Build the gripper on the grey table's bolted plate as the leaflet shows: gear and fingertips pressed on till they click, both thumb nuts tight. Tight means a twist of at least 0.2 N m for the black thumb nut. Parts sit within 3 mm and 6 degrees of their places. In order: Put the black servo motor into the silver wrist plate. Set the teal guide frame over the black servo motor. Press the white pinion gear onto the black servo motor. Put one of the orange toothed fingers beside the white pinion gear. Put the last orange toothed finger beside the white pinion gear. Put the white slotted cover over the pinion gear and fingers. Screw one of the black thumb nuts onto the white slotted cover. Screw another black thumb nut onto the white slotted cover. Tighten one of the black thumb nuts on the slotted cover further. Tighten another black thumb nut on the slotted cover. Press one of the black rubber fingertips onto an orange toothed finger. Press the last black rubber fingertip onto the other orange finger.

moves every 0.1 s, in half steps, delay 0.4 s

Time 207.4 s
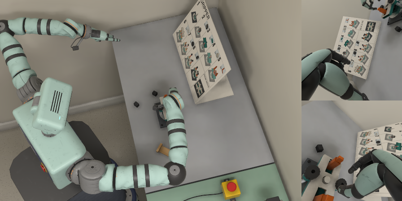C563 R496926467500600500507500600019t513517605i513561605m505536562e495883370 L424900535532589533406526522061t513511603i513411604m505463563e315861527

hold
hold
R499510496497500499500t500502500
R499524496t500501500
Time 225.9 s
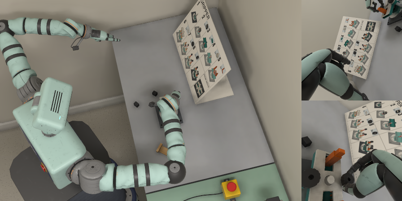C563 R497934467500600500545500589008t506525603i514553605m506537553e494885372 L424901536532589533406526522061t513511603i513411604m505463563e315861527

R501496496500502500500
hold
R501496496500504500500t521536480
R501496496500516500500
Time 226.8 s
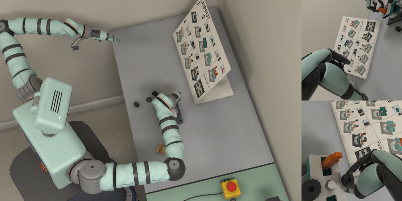C563 R497934467500600500562500578007t504526603i515553604m506537553e494885375 L424901536532589533406526522061t513511603i513411604m505463563e315861527

hold
hold
R501496491498496501500t515520494i501483493
R501496491498492501500t500501500i500499500
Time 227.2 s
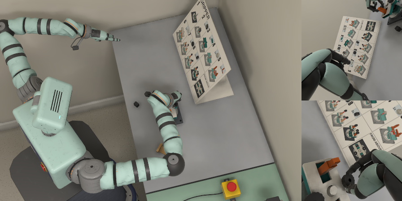C563 R497934468500600501578500563006t500526602i516551604m506537553e494884379 L424901536532589533406526522061t513511603i513411604m505463563e315861527

R503496490500490500500t500499500i500501500
R503496490500490500500t500498500i499501500
R503498490498492501500t501498500i499501500
Rt500497500i499501500e500494500
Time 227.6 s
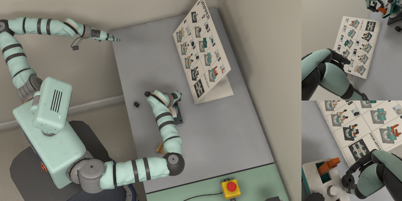C563 R497934468500600500577500564006t500526602i516551604m506537553e494884378 L424901536532589533406526522061t513511603i513411604m505463563e315861527

R502498495t505493501i498505500m500499504
Rt508494502i497507500m500499506
Rt509496502i497508500m500499506
Rt508499501i498503500m500500505
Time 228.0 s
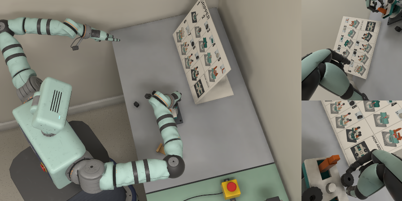C563 R497934467500600500572500569010t500524602i517555605m506537553e494884377 L423901536532589533406526522061t513511603i513411604m505463563e315861527

Ri499498500m500500504
hold
hold
R499498498
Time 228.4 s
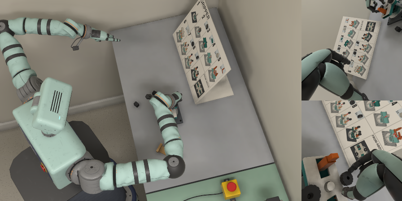C563 R498934467500600500572500569019t507518604i514562605m506536558e494883376 L424900535532589533406526522061t513511603i513411604m505463563e315861527

Rt501500500
hold
hold
R499482498
R499466498
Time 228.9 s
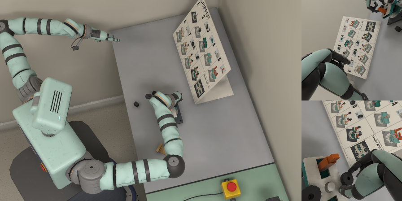C563 R498934467500600499572501570018t512518604i513560605m506536562e494883377 L424901535532589533406526522061t513511603i513411604m505463563e315861527

R497448499
R497440497502498499500t500499500i500501500
R492456496502486499500
R490480495500474500500
R485492494500468500500
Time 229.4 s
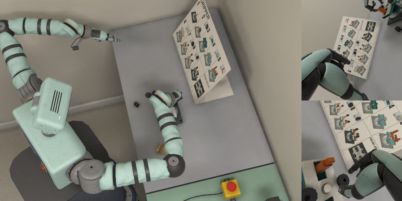C563 R498929467500600500572500570018t513518604i513560605m506536562e494881377 L424901536532589533406526522061t513511603i513411604m505463563e315861527

R483496493500466500500
R483498493500466500500
R481500494500464500500
R481502494500464500500
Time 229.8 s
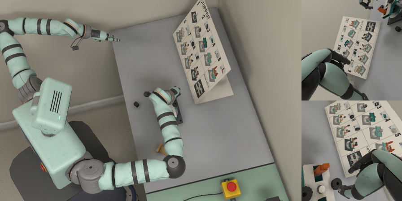C563 R496922467500600500562500579019t512517604i513561605m506536562e494877375 L424901536532589533406526522061t513511603i513411604m505463563e315861527

R483502493501466502500
R483504493501466502500
R481502494500464500500
R481502494500464500500
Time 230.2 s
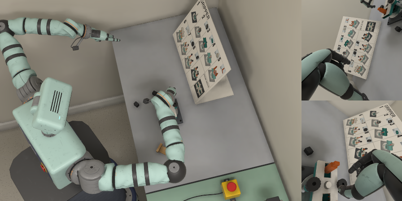C563 R492922466501600500538500593019t512517604i513561605m506536562e495879371 L424901535532589533406526522061t513511603i513411604m505463563e315861527

R483504493500464500500
R483504493500464500500
R482504496501464502500
R484506495501466502500
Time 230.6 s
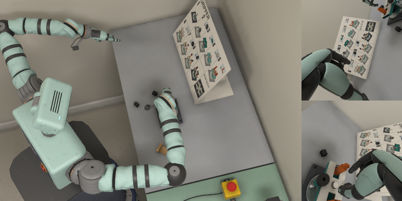C563 R488923465500600500512500599019t512517604i513561605m506536562e495882369 L424900535532589533406526522061t513511603i513411604m505463563e315861527

R483506493500466500500
R485508493500468500500
R487508494500470500500
R490506497500476500500
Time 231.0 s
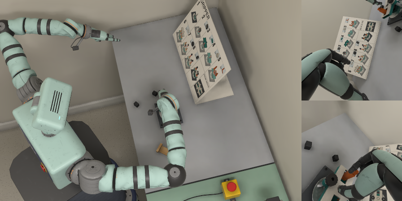C563 R484925464500600500484500599019t512517604i513561605m506536562e494884368 L424900535532589533406526522061t513511603i513411604m505463563e315861527

R495506498500484500500
hold
hold
R499498496
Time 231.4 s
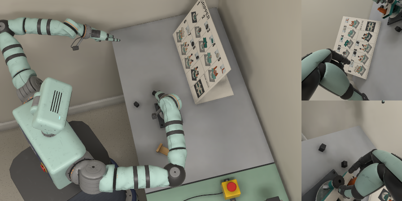C563 R481927463500600500461500592019t512517604i513561605m506536562e494888370 L424900535532589533406526522061t513511603i513411604m505463563e315861527

hold
hold
hold
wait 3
R501510497t500502500i500498500
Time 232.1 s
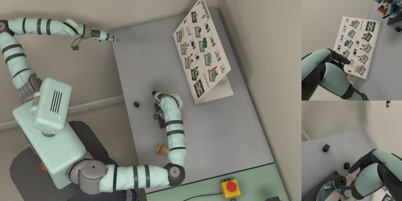C563 R481928463500600500456500590019t512517604i513561605m506536562e494889371 L424901535532589533406526522061t513511603i513411604m505463563e315861527

R501524497t501507499i501493499m500500499
R499524496t500502500i500497500m499500500
R499518496499500498500t500499500i500501500m500500501
hold
R499500498
hold
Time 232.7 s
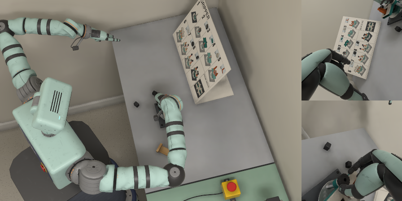C563 R481932463500600500456500590014t513521604i513557605m506536562e494891371 L424901535532589533406526522061t513511603i513411604m505463563e315861527

hold
R499496498500514500500
R499496498501528502500t500502500i499498500
R499496496501520502500t500504500i499496500
Ri500496500
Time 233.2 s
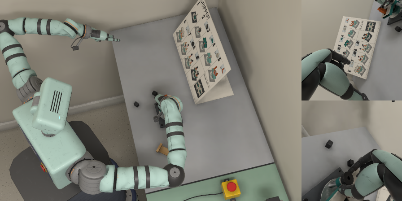C563 R481934463500600500456500590017t513519604i513560605m506536563e493892371 L424900535532589533406526522061t513511603i513411604m505463563e315861527

Rt500503500i500495500
Rt500503500i500499500
Rt500499501i500499500
Rt501513497i502485496m500500498
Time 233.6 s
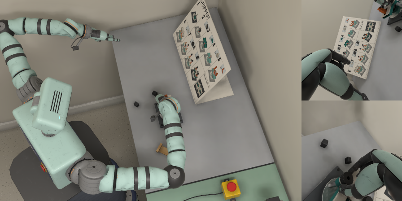C563 R481934463500600500469500595015t513520604i512558605m506536563e494891369 L424900535532589533406526522061t513511603i513411604m505463563e315861527

Rt503527490i505472488m500500497
R499498498502504499500t504536481i507464479
R499498498500520500500i507465480m500500497
R497496497500536500500t505536481i507465480m500500497
R497496497499544498500
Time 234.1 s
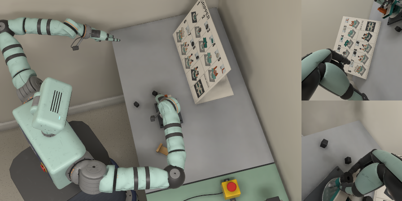C563 R481934463500600500469500595010t513523604i513555605m506536562e494891369 L424901535532589533406526522061t513511603i513411604m505463563e315861527

R497498499500546500500m500500497
R497496499500546500500
R499496498500542500500t512536481m500500497
R501496497502526499500t515536481
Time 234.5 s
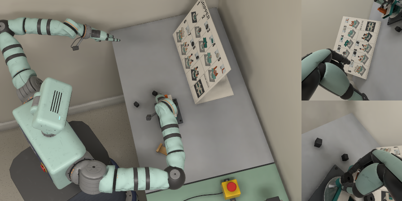C563 R481934463500600500492500600008t508525604i514554605m506536558e494889368 L424900535532589533406526522061t513511603i513411604m505463563e315861527

hold
Rt518536481m500501499
hold
R501496496498504501500t519537480m500501499
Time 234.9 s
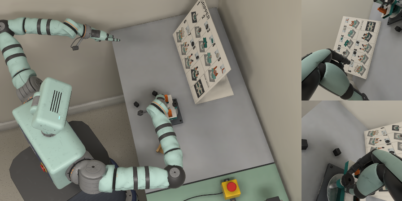C563 R480934464500600500519500598007t503525603i515552605m506536555e494888368 L424901536532589533406526522061t513511603i513411604m505463563e315862527

R501496497498516501500
R501496497500530500500
R501496497500536500500t521537480
R501496497499534498500
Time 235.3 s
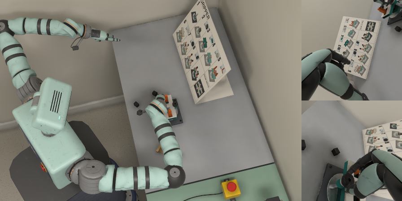C563 R481934463500600500521500598007t503525603i515552605m506537553e494888368 L424901536532589533406526522061t513511603i513411604m505463563e315862527

R501496496499522498500t524537479i505468481
R501496496500510500500
hold
hold
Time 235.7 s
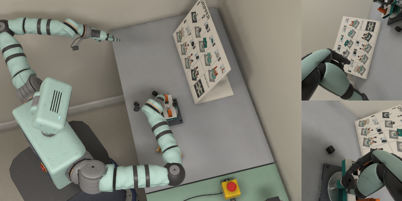C563 R480934464500600500540500591006t501525602i516551605m506538553e494888370 L424901536532589533406526522061t513511603i513411604m505463563e315861527

R501496496498512501500
R501496496498522501500
R502496495499526498500
R502496495499524498500
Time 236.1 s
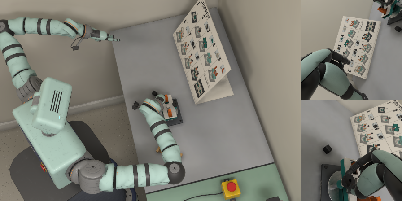C563 R480934464500600501546499589006t500526602i516551605m506538553e494888372 L424901536532589533406526522061t513511603i513411604m505463563e315861527

R502496493497516499500
hold
hold
hold
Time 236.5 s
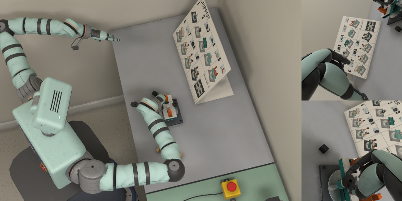C563 R480934464500600501558499582005t497527601i516550604m506538553e494887374 L423901536532589533406526522061t513511603i513411604m505463563e315861527

R504496492498498501500t523531487i503474486
R505496490498492501500t509510499i500491497
R507496489499488498500t500499500i500501500
R507496489499488498500t500498500i500501500
Rt500498500i500501500
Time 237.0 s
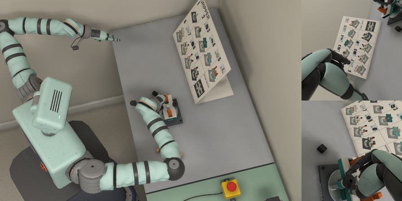C563 R480934464500600501561500580004t496527601i516549604m506538553e494887375 L424901536532589533406526522061t513511603i513411604m505463563e315861527

R508498491498498501500t500497500i499501500
Rt503493501i499504500m500500501
Rt509493502i498508500m500499505
Rt512495503i498508500m500500505
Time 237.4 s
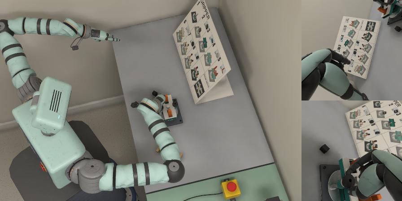C563 R480934464500600501553499585007t496525601i517552605m506538553e494888373 L423901536532589533406526522061t513511603i513411604m505463563e315862527

Rt511498502i496505500m500500505
Rt508500501i498500500m500500505
hold
R498496501t503501500i500498500
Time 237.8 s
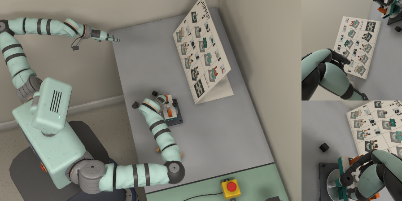C563 R482934463500600500552500585017t502519603i516559605m506537556e494887372 L424901535532589533406526522061t513511603i513411604m505463563e315862527

R498496501
hold
hold
R499482496
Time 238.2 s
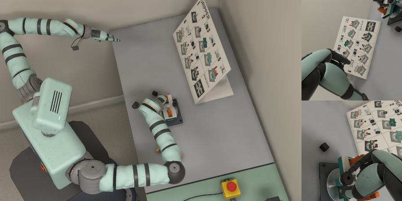C563 R481934463500600500552500585019t511518604i513561605m506537561e494887372 L424901535532589533406526522061t513511603i513411604m505463563e315861527

R499466496
R499450498
R494442500500502500500
R468462511502506499500
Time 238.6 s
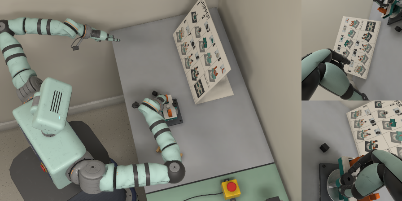C563 R481934463500600500552500585018t512518604i513560605m506537562e494887373 L424901536532589533406526522061t513511603i513411604m505463563e315861527

R443490524503508497500
R428514531501512497500
R422528533502514499500
R424538532501512502500
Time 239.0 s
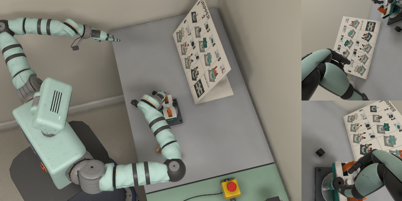C563 R481924464500600500553500585018t512518604i513560605m506537562e494881373 L424900535532589533406526522061t513511603i513411604m505463563e315861527

R428544531501512502500
R441548525500510500500
R453550518498508501500
R472542510498506501500
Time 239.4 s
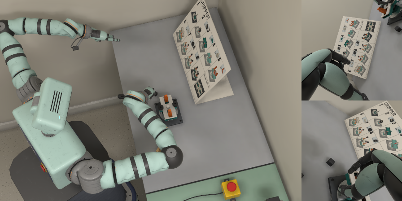C563 R466927470501600501560498580018t512518604i513560605m506537562e492881387 L424901536532589533406526522061t513511603i513411604m505463563e315862527

R486532503498504501500
R495516498
R499504496
hold
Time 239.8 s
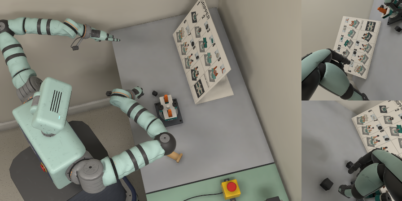C563 R453938477500600500566500575018t512518604i513560605m506537562e485887402 L424901536532589533406526522061t513511603i513411604m505463563e315862527

hold
hold
hold
R501496496
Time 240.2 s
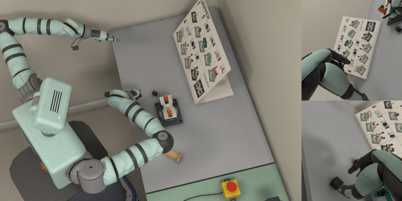C563 R451943477500600499568500574018t512518604i513560605m506537562e484890404 L424901536532589533406526522061t513511603i513411604m505463563e315862527

R502496495
hold
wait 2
R499518498502502499500
R499538498
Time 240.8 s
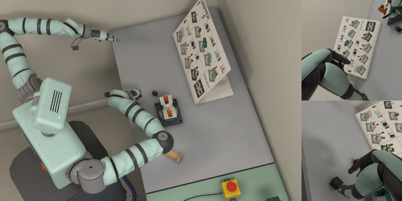C563 R451943477500600499568500574018t512518604i513560605m506537562e484890403 L424901536532589533406526522061t513511603i513411604m505463563e315862527

R501536497
R501528497
R499514498
hold
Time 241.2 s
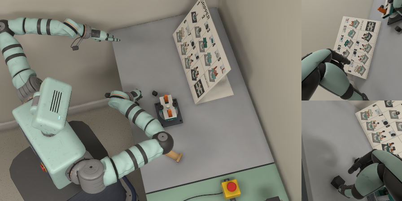C563 R451946477500600500568500573018t512518604i513560605m506537562e484892403 L424901536532589533406526522061t513511603i513411604m505463563e315862527

hold
Rt500502500i499497500
Rt500504500i499495500
Ri500495500
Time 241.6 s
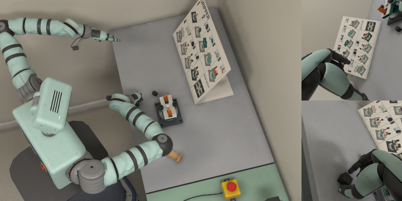C563 R451951477500600500568500573018t512518604i513560605m506537562e483896403 L424901536532589533406526522061t513511603i513411604m505463563e315862527

Rt500504500i500494500
Rt500504500i501494500
Ri501494500
Rt500503500i501494500
Rt500499500i500498499
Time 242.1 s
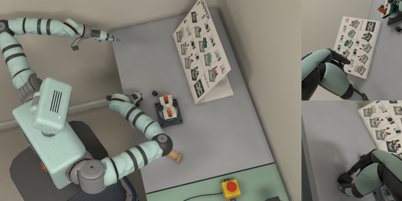C563 R451951477500600500568500573012t513522604i513556606m506537562e483896403 L424901536532589533406526522061t513511603i513411604m505463563e315862527

Rt501504499i501494498
Rt501510497i501490496m500500498
Rt501515496i502488496m500500497
R499490496t501514496
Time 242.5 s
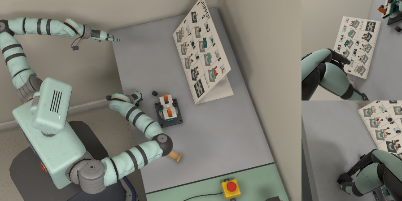C563 R451951477500600500568500573007t513524604i513550606m506537562e483896403 L424901536532589533406526522061t513511603i513411604m505463563e315862527

R499480496i502488495m500500497
R499470498i502487495
R499466498m500500497
R499476498
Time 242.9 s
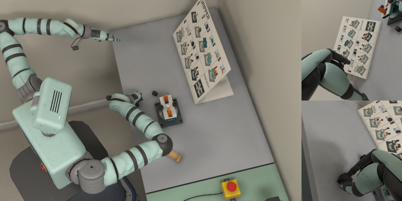C563 R451951477500600500568500573005t513526604i513549605m506537560e483896403 L424901536532589533406526522061t513511603i513411604m505463563e315862527

hold
Rm500500498
hold
R501494496500498500500
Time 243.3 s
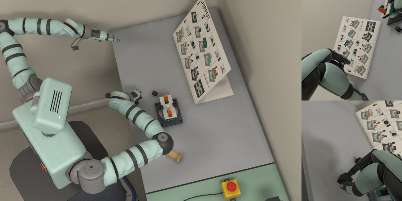C563 R451945477500600500568500573005t513526604i513549605m506537557e484893403 L424901536532589533406526522061t513511603i513411604m505463563e315862527

R502472495500492500500m500501498
R508450493500484500500
R522436484500476500500
R538428476500470500500
R549434470500466500500
